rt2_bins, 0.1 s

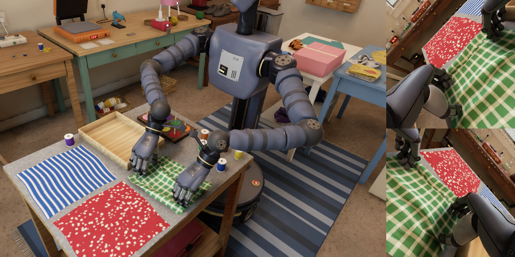R 655 80 796, 0 0 -100, 95 30 0, 49, tips 15 11 125, 21 75 125, 4 75 125, -12 75 122, -27 77 109. L 641 260 795, 0 0 -100, -99 13 0, 47, tips 15 -12 125, 21 -74 125, 4 -74 125, -13 -73 122, -28 -75 110. Base. Camera 1101 669 1525, -61 -53 -59, -69 72 7

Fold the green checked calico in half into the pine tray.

0 128 128 131 128 128 128 137 128 131 127 128 126 128 128 127 128 128 126 128 128 126 128 128 128 131 128 128 128 200 128 121 126 128 131 127 128 130 127 128 128 128 128 128 128 128 128 128
